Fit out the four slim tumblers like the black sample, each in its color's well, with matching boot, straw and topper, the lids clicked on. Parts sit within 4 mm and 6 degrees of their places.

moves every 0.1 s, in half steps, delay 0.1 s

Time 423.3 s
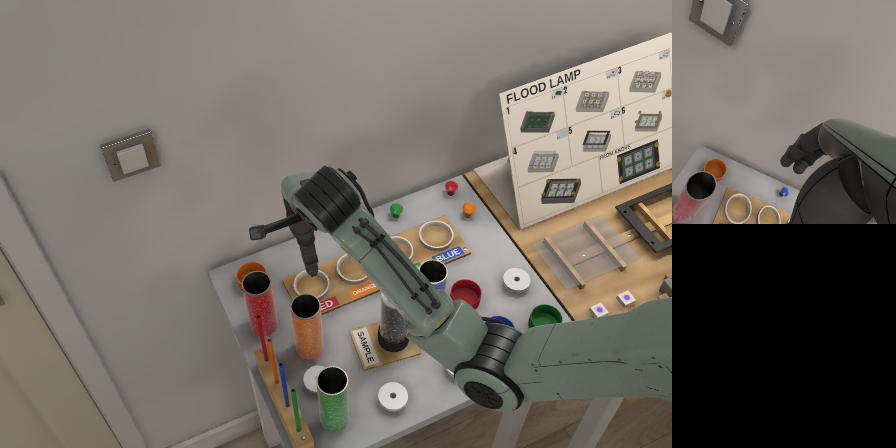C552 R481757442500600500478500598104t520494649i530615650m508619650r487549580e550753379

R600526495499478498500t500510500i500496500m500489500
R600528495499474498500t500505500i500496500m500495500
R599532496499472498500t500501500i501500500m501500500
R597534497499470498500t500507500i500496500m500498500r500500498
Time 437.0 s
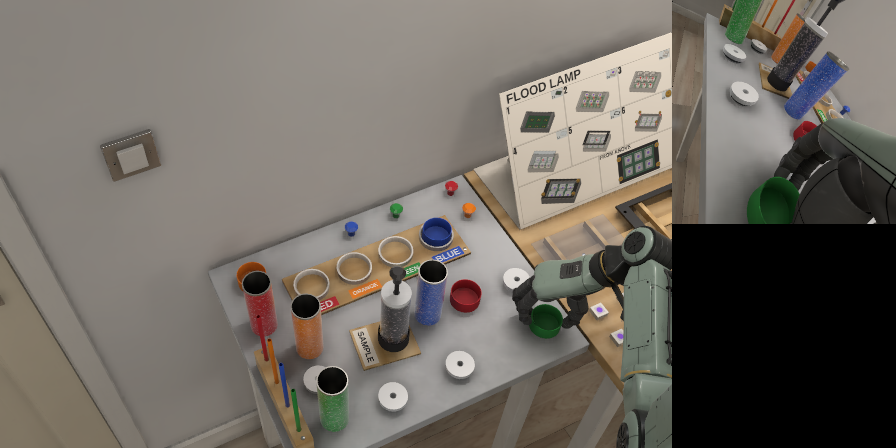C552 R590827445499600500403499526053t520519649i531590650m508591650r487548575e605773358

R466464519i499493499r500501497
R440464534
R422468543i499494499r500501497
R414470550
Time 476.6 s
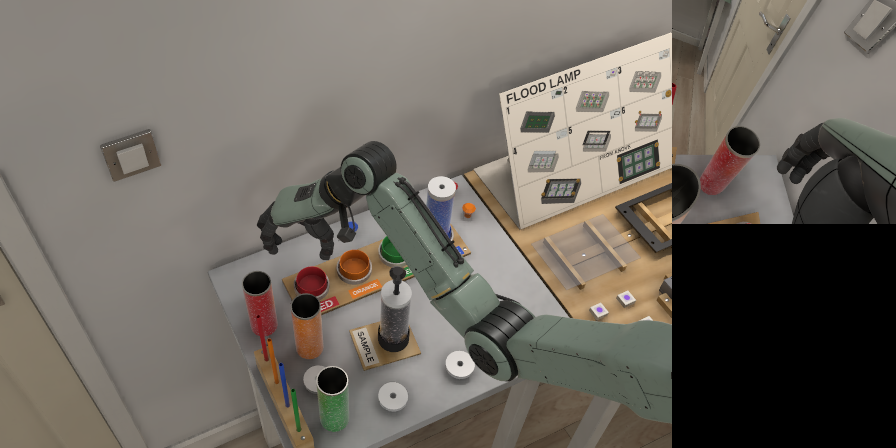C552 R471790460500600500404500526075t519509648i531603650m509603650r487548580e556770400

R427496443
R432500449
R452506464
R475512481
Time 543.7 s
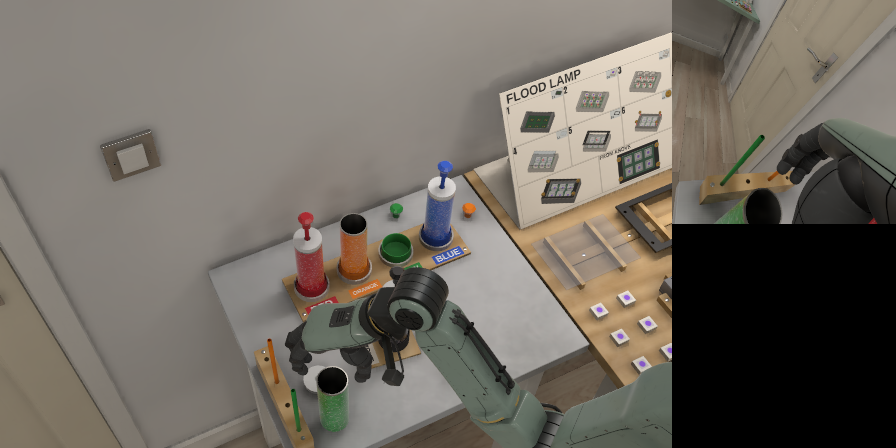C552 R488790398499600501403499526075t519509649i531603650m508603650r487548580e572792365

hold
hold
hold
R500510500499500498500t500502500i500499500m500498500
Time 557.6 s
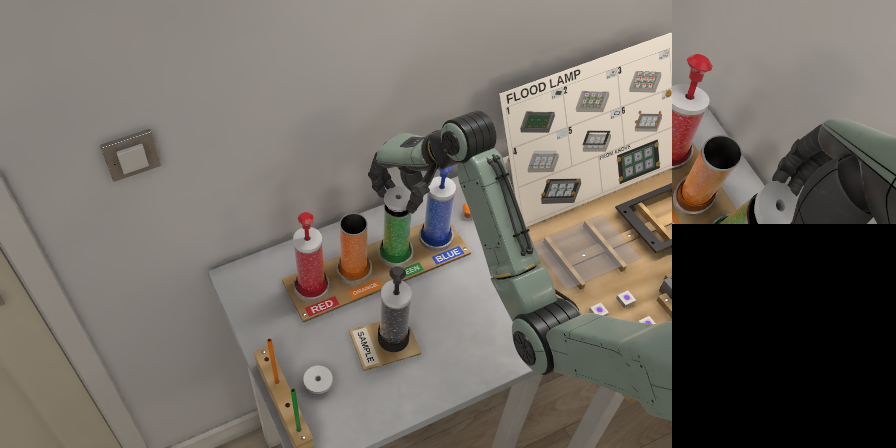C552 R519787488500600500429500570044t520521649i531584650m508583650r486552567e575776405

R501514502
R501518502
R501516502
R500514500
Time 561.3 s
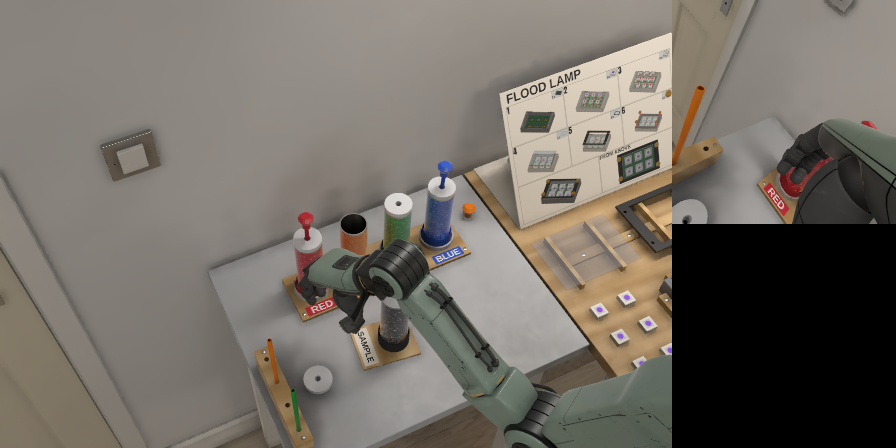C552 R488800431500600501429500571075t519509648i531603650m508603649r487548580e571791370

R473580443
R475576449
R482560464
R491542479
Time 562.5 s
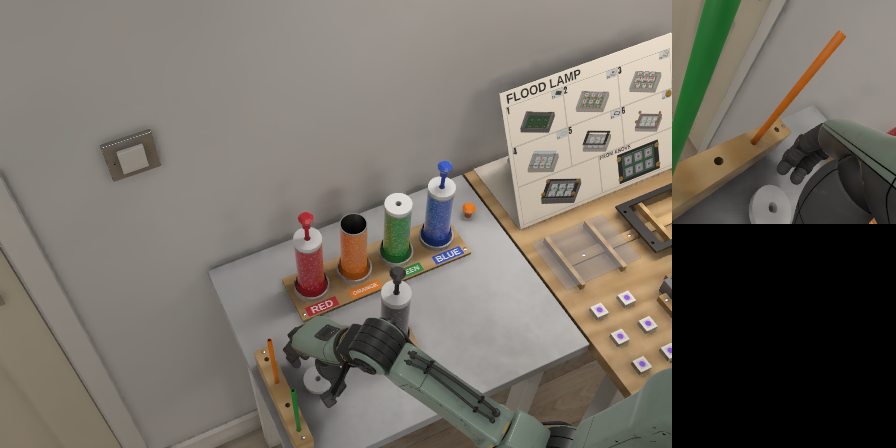C552 R481825415500600500429500570070t519511648i531601650m508601649r487548580e578795360

R500520500t500504500i500495500m500496500
R500514500t500504500i500495500m500496500
R500506500t500503500i500495500m500496500
Rt500504500i500495500m500496500
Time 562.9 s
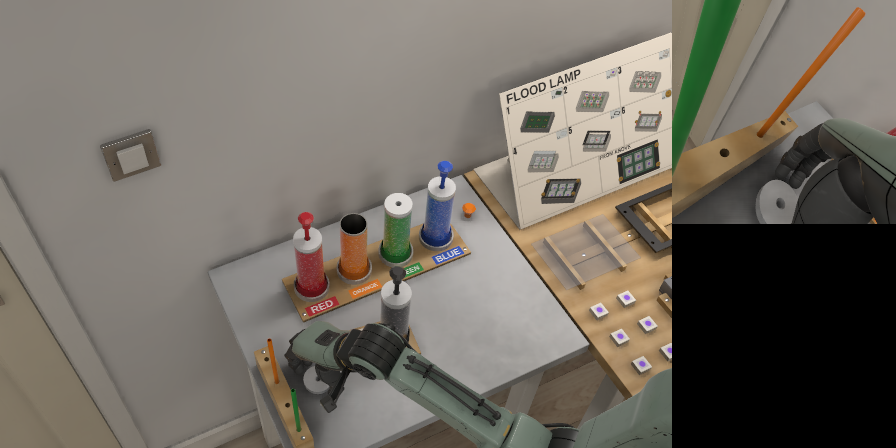C552 R481829415500600500429500570058t519518648i531594650m508595649r487548580e579795359

Ri500495500m500496500
Rt500504500i500495500m500496500
R500500500i500495500m500496500
Rt500499501i499500500m501496501
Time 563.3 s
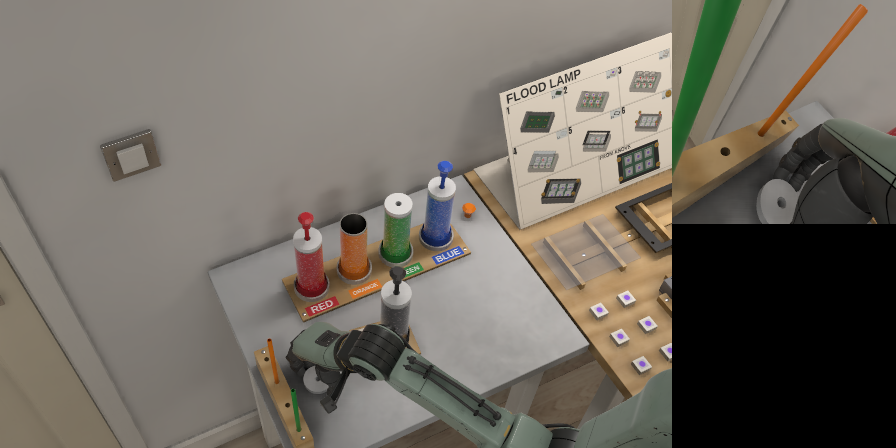C552 R481829415500600500429500570049t519521648i531589650m508590649r487548580e579795359

Rt500499500m501496500
Rt501507499i499496499m500498499
R500496500t502522496i499489498m499493497r500500497
R502468506t503534492i499483497m499488496r500500496
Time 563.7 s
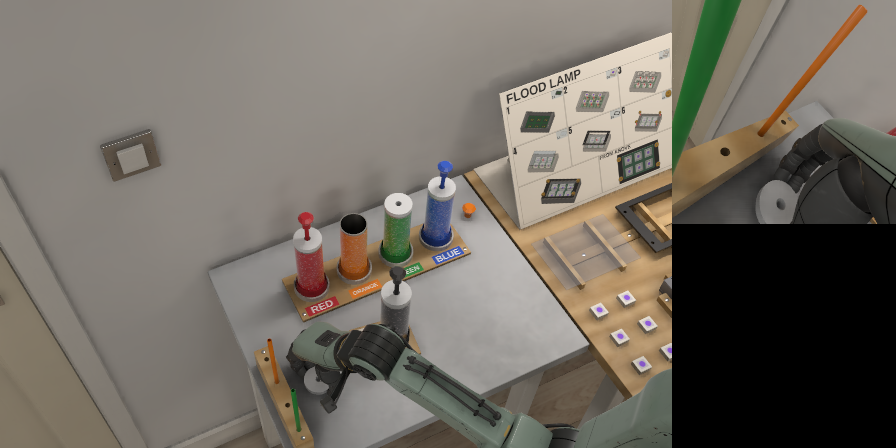C552 R481829415500600500429500570048t519520649i530588650m508588650r487548580e579795359

R506438513t503536490i499481495m499485495
R512422531t503535490i498480495m500484495r500500496
R521420552t503535490i498480495m500483495
R526424569r500500497
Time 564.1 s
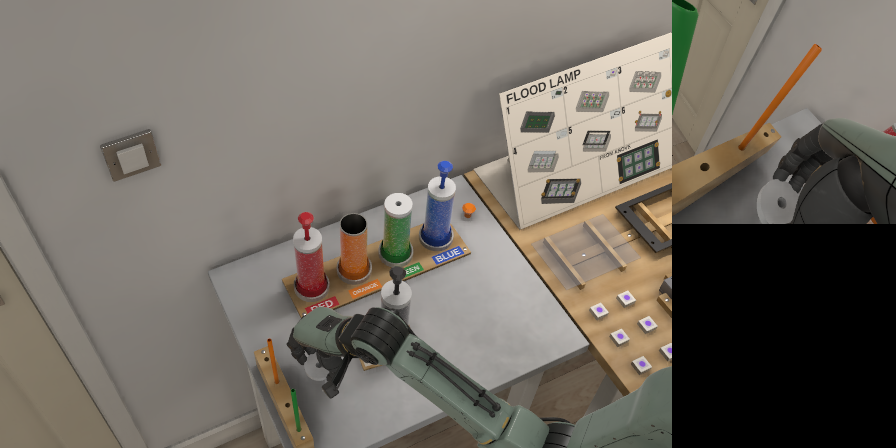C552 R482818419499600501429499570044t519524648i531587650m508588649r487548575e577794362

R528430575r500501497
R531436575
R534436575r500501497
R537436576
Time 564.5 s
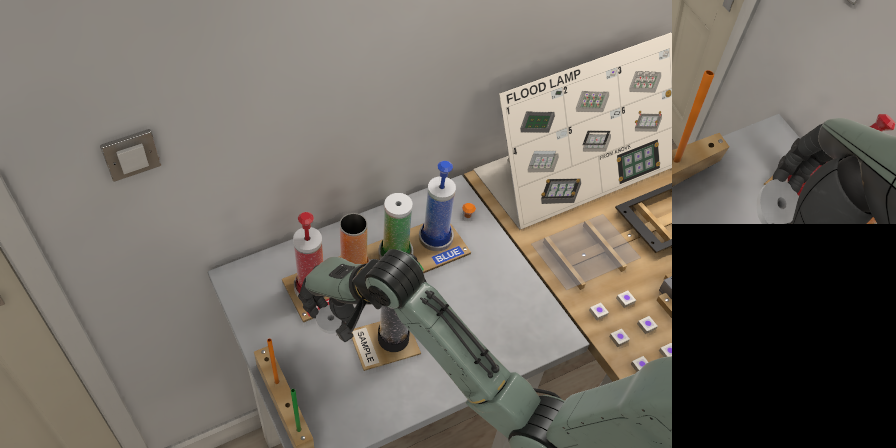C552 R488803434499600500429499570044t519524649i531586650m508587649r487549571e571790371

R538436574t504536490r500501497
R541436572
R540440570
R528456575r500502499
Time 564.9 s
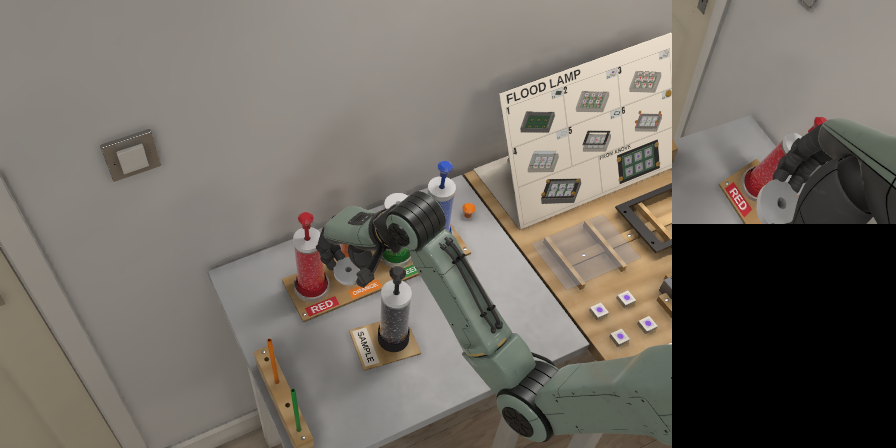C552 R497788451499600500429499570044t519523649i531586650m508587649r487550568e568785384

R513476581
R497498586
R487514584
R486520560
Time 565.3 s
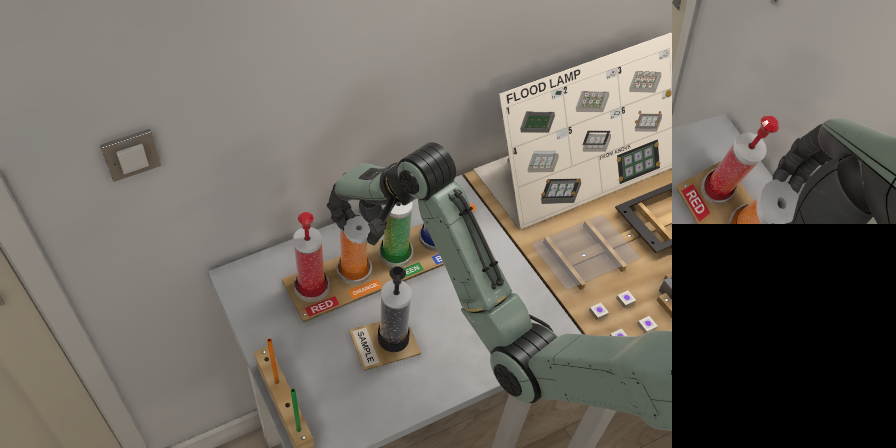C552 R500783469500600500429500570044t519523649i531586650m508587649r487552567e566778397

R490520533
R496514511t505536490
hold
R499500498
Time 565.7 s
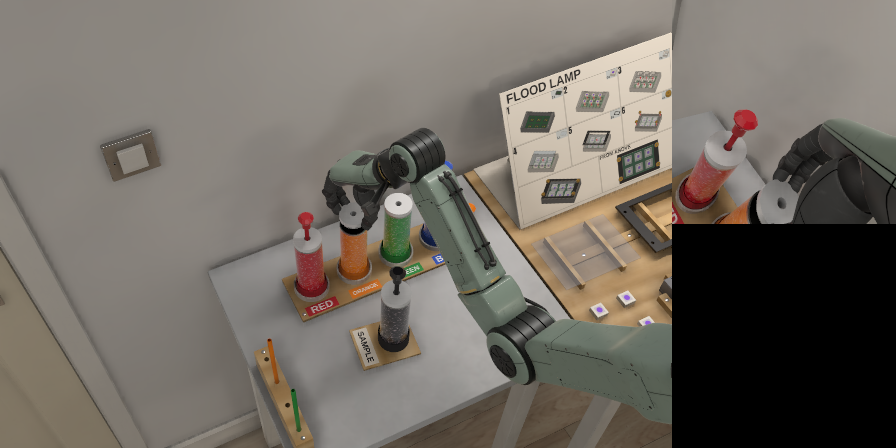C552 R498786478500600500429500570044t519523649i531586650m508587649r487552567e565775401

hold
hold
hold
R502508499
R502516499
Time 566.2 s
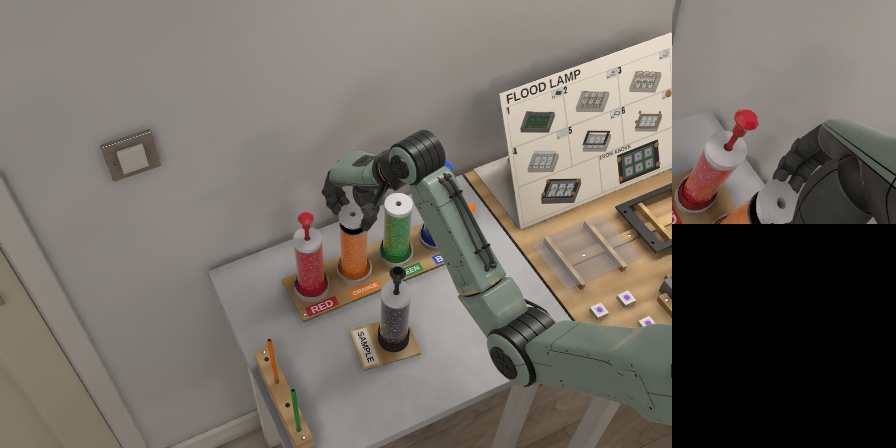C552 R498786478500600500429500570044t520523649i531586650m508587649r487552567e565775400

R500518500
R500516500
R500514500
R500514500
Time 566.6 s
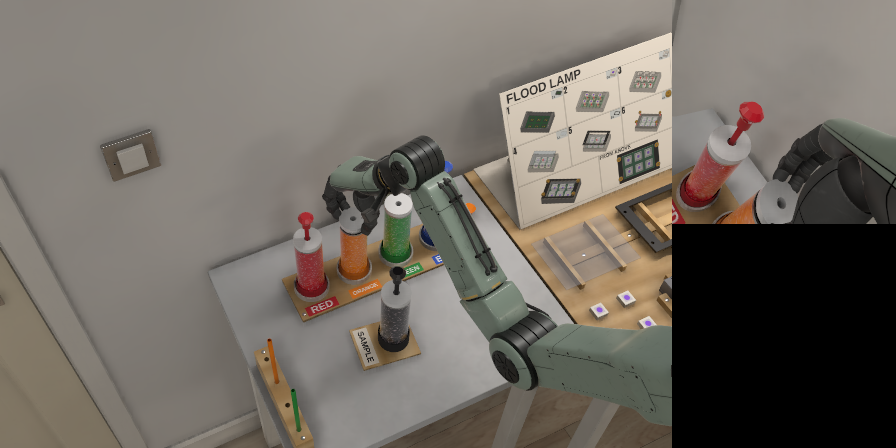C552 R498790478500600500429500570044t520523649i531586650m508587649r487552567e566776399

R502514499
R502518499
R502524499
R502530499
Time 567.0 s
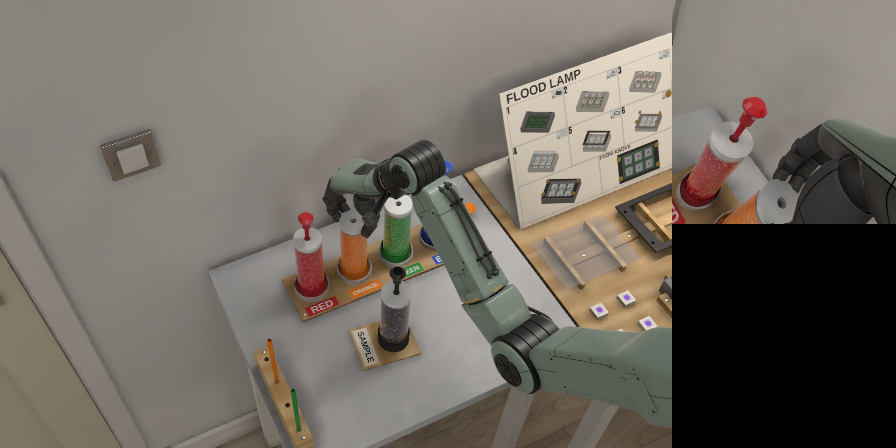C552 R498792478499600501429499570044t520523649i531586650m508587649r487552567e567777398

hold
R502528499t503536490
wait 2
R502520499t501519496i499491498m500492498
R502512499t501500500i500500501m500499500
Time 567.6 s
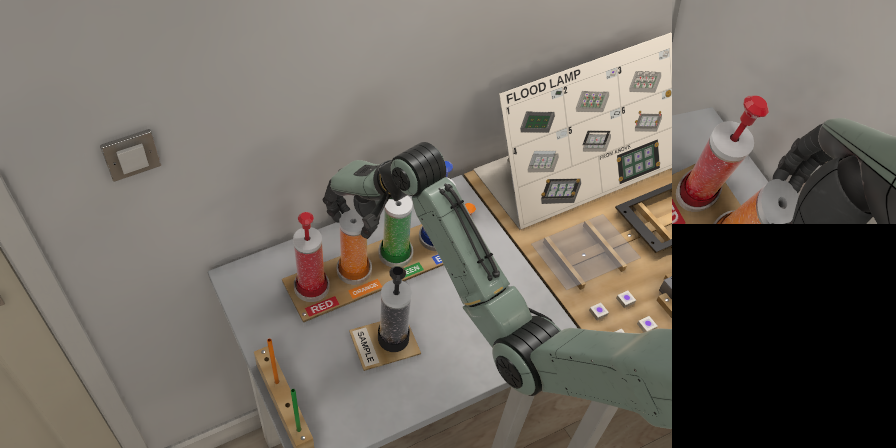C552 R498792477499600501429498570044t520523649i531586650m508587649r487552567e567777398

R500506500t500499500i500501500m500501500
R502502499
R502500499t500501500i500501499m500501500
R502498499t500499500i500501500m500501500
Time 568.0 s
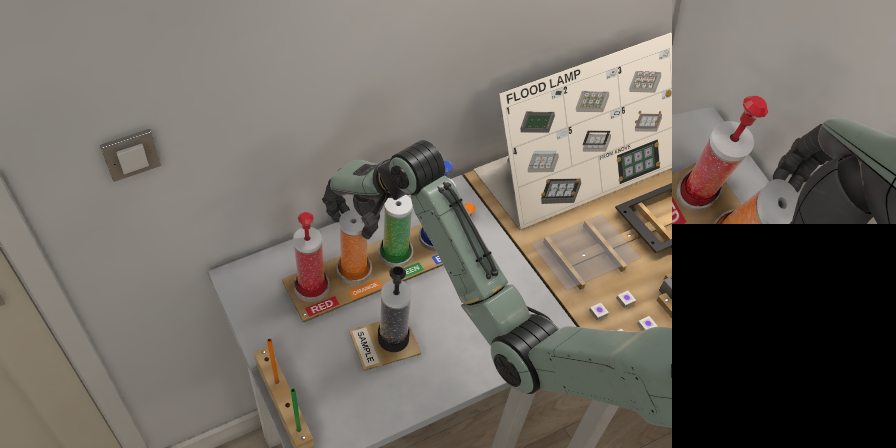C552 R498792477500600501429499570048t520521649i532588650m508589649r487552567e567777398

R500482500t500496500i500505500m500505500r500500501
R500468500t500492500i499509500m500509500r500498505
R500474500t500491500i499510500m500511500r500499506
Rt500495500m500506500r500499506
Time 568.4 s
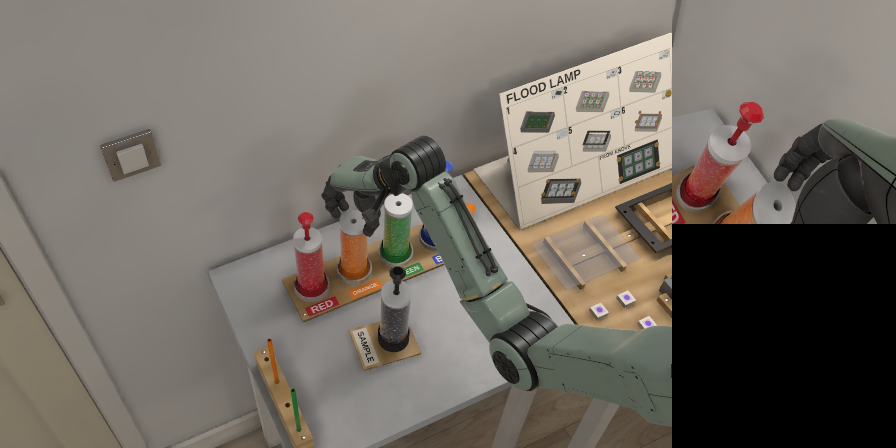C552 R498788477500600501429499570057t520517649i531593650m508594649r487552569e566776399

Rr500499506
Rr500498505
Rr500499504
Rt500498500i499504501m499494499
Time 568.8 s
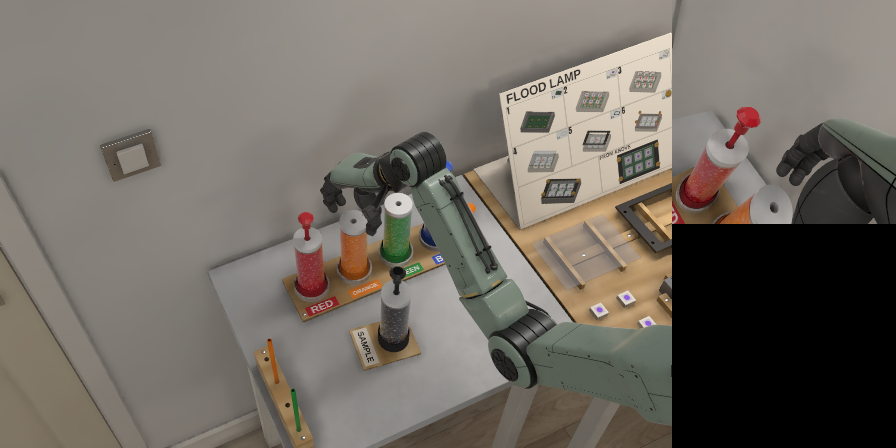C552 R498787477500600500429500570068t520512649i531599650m508600649r487550577e565776400

Rt500490501i496513501m498476488r500500501
Rt500481500i494519500m498461467
Rt500479499i492516499m500461450r500499501
Rt500485498i493513497m500480458
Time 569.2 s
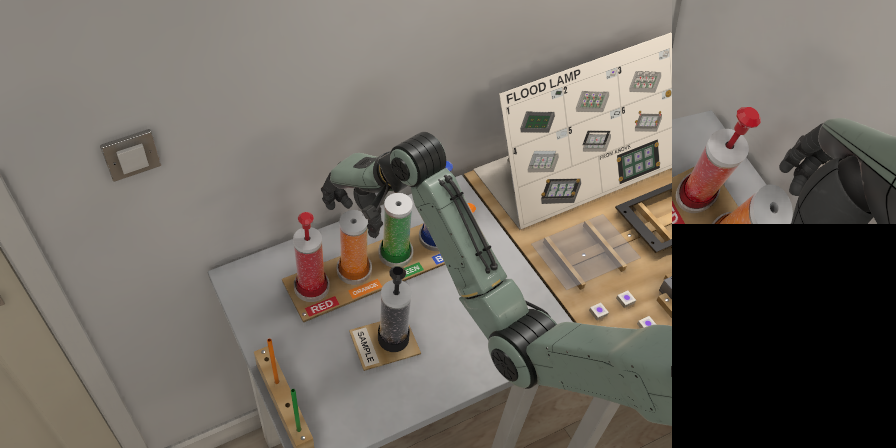C552 R498787477500600500429500570072t519502650i527612651m508574635r487549579e565776400

Ri497507498m500492479
Ri497504499m501499490
Rm501499494
hold
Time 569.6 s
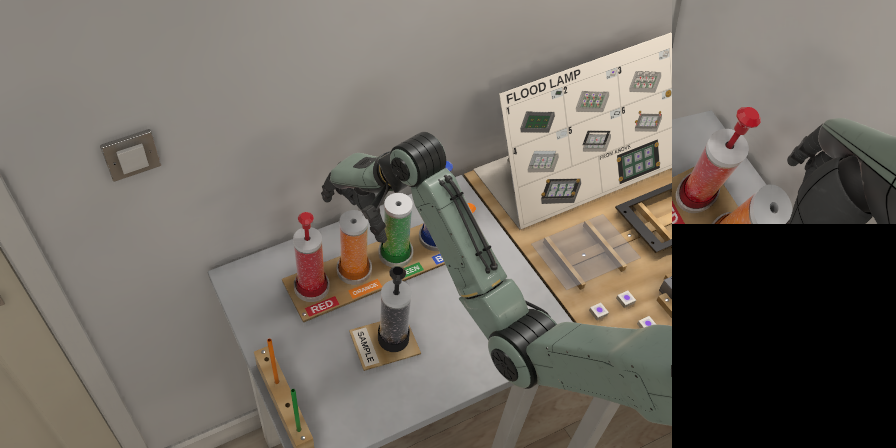C552 R498787477500600500429500570082t519488648i521625648m507553594r487548580e565776400

R496496498t500505501i500498500
R480482488500498500500t500509501i500497501
R460466475501496502500t500512501i500494501
R438454460501492502500t500511500i500493500
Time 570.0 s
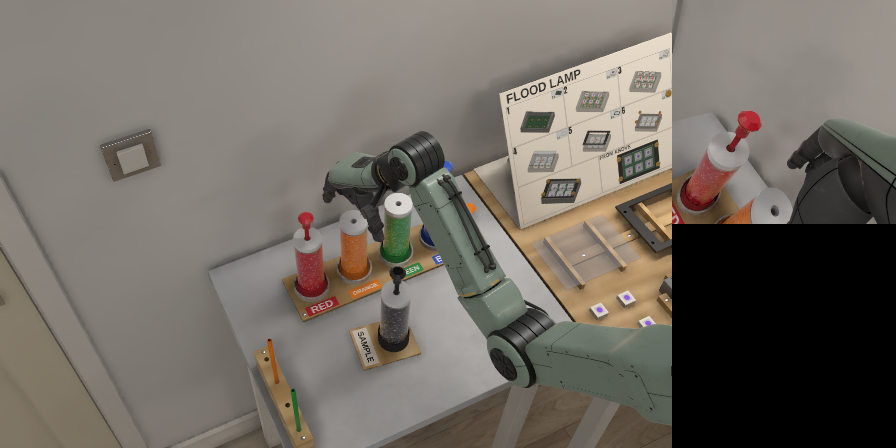C552 R496786476500600500429500570075t520492649i520620650m508553589r487548580e564775400

R425450447501488502500t500511500i500491500
R423452438501486502500t500511500i500491500
R429460429501486502500t500511500i500490500
R440474415501486504500t500511500i500490500
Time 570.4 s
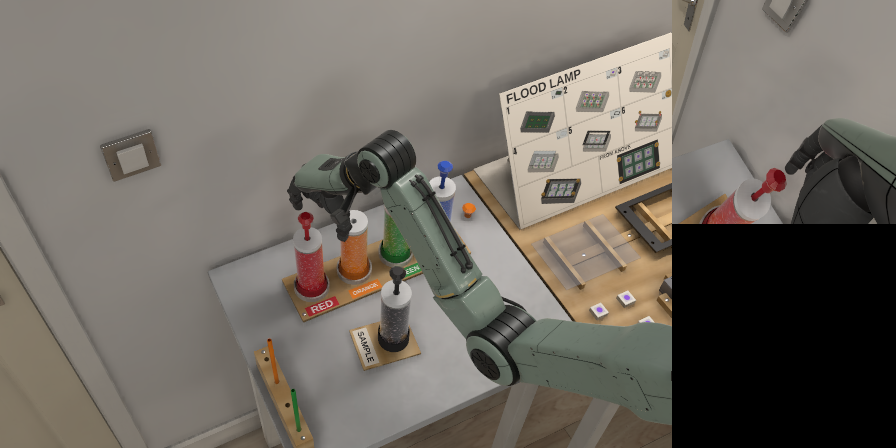C552 R481776465498600501423498564056t520506649i520610650m508553589r487548580e555771399

R455488403501484504500t500510500i500490500
R467500396502484503500t500509500i500490500
R474508393501486502500t500509500i500490500
R476514392500486503500t500509500i500490500
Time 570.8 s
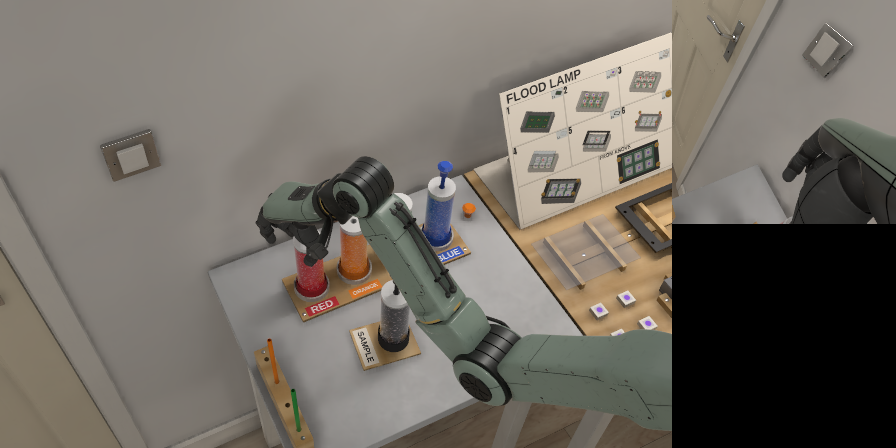C552 R470772445496600503416495555037t520519649i520597650m508553589r487548580e551773390

R477516393500486503500t500509500i500489500
R478518398500486503500t500504500i500496500
R480518406498488501500t501507498i501490498m500500499r500500499
R487518431500492500500t500499500i500497500m500500501r500500501
